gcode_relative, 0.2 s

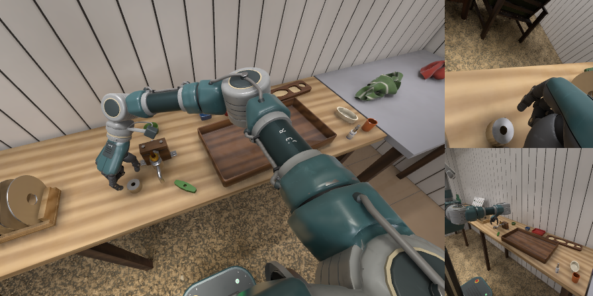R 484 145 67, 1 -1 -100, -67 75 -1, 36, tips 15 12 124, 15 82 125, 6 44 74, -10 41 65, -21 40 59. Base. Head -21 52. Camera 125 -28 571, 57 -22 -79, -36 -93 0

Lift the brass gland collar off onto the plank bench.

G91 G1 X2.4 Y-7.7 Z39.3 A0.2 B0.0 C-8.9 S29.1
M100 (thumb) 0.0 4.4 0.0
M100 (index) 0.0 -5.1 0.0
M100 (ring) 0.0 -1.1 0.9
